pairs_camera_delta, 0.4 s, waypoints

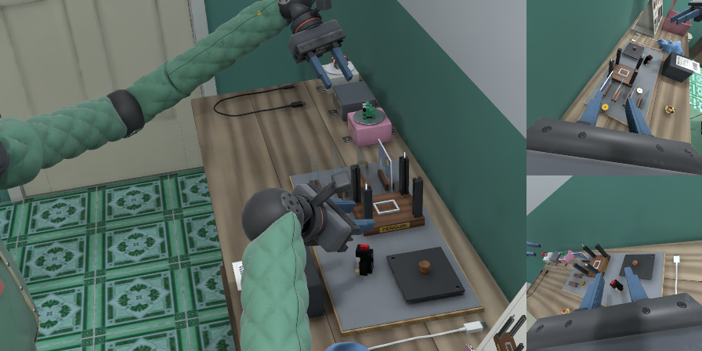R 151 66 1254, 66 2 75, 59 60 -54, 37. L 156 -205 1643, 44 86 -27, -89 37 -27, 40. Camera 1732, -9 -84 -54

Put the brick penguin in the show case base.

R: position x=-8 y=+8 z=+62 rotation rx=-7.2 ry=+15.4 rz=+20.5 | L: position x=+71 y=+47 z=-5 rotation rx=+12.2 ry=+8.3 rz=+12.9
